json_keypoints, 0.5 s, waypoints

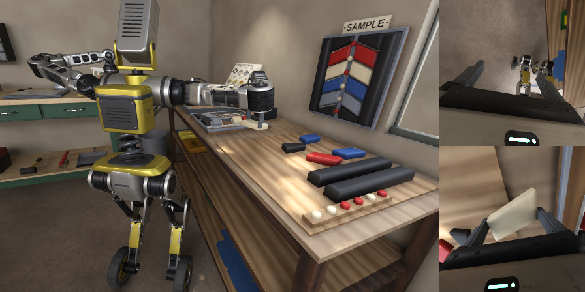R 202 -487 86, -1 0 -100, 86 51 -1, 99. L 302 296 158, 0 0 -100, 0 -100 0, 110. Base. Camera -777 -446 364, 91 12 -39, 14 -99 3
{"right": {"points": [203.7, -486.9, 206.1, 151.3, -517.8, 86.9, 253.3, -457.2, 85.4]}, "left": {"points": [301.8, 295.6, 278.4, 302.0, 230.6, 158.4, 302.1, 360.6, 158.4]}, "base": [0.0, 0.0, 0.000]}

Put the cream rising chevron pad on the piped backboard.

{"right": {"points": [381.2, -401.4, 208.6, 330.6, -431.9, 90.8, 424.1, -376.6, 86.5]}, "left": {"points": [301.8, 295.9, 277.6, 301.9, 230.8, 157.7, 301.9, 360.8, 157.6]}}
